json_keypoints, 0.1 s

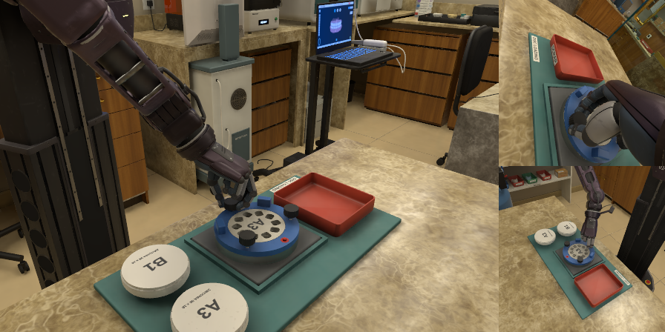R 446 -155 64, -2 -1 -100, 91 41 -2, 16, tips 14 25 104, 18 54 105, 5 54 105, -8 34 48, -18 34 43. Base. Camera 699 -678 427, -34 82 -45, 92 39 0
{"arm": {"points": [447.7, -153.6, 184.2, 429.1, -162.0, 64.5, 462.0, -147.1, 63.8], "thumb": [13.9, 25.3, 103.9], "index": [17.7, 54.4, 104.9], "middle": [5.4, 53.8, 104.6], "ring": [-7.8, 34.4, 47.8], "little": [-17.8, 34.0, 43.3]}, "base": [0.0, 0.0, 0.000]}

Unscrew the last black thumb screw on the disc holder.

{"arm": {"points": [447.2, -154.4, 184.8, 438.8, -162.9, 64.9, 453.7, -147.9, 64.7], "thumb": [16.9, 64.3, 80.8], "index": [16.5, 33.3, 95.6], "middle": [4.1, 34.6, 94.5], "ring": [-8.8, 35.4, 46.8], "little": [-17.8, 35.0, 43.3]}}
